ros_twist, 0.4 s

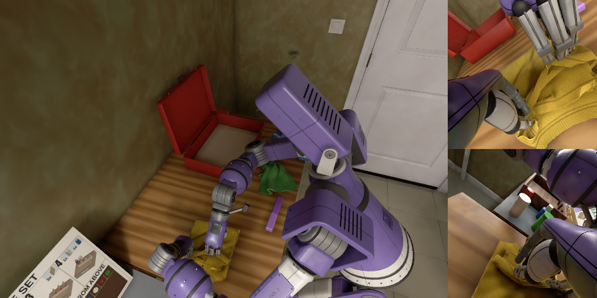R 373 173 74, 1 0 -100, 1 100 0, 4, tips 15 38 124, 21 56 125, 4 56 125, -12 56 122. L 485 217 26, 0 0 -100, -6 100 0, 4, tips 15 -37 125, 22 -56 126, 4 -56 125, -13 -57 122. Base. Camera 159 601 1009, 28 -68 -67, -94 -35 -3

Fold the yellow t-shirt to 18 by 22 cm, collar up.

right_twist: {linear: {x: 0.011, y: -0.073, z: -0.054}, angular: {x: 0.00, y: 0.00, z: 0.00}}
right_gripper: {position: 0.003}
right_thumb: {thumb_x: 0.000, thumb_y: 0.000, thumb_z: 0.000}
right_index: {index_x: 0.000, index_y: 0.000, index_z: 0.000}
right_middle: {middle_x: 0.000, middle_y: 0.000, middle_z: 0.000}
right_ring: {ring_x: 0.000, ring_y: 0.000, ring_z: 0.000}
left_twist: {linear: {x: 0.000, y: 0.000, z: 0.000}, angular: {x: 0.00, y: 0.00, z: 0.00}}
left_gripper: {position: 0.004}
left_thumb: {thumb_x: 0.000, thumb_y: 0.000, thumb_z: 0.000}
left_index: {index_x: 0.000, index_y: 0.000, index_z: 0.000}
left_middle: {middle_x: 0.000, middle_y: 0.000, middle_z: 0.000}
left_ring: {ring_x: 0.000, ring_y: 0.000, ring_z: 0.000}
cmd_vel: {linear: {x: 0.000, y: 0.000}, angular: {z: 0.000}}
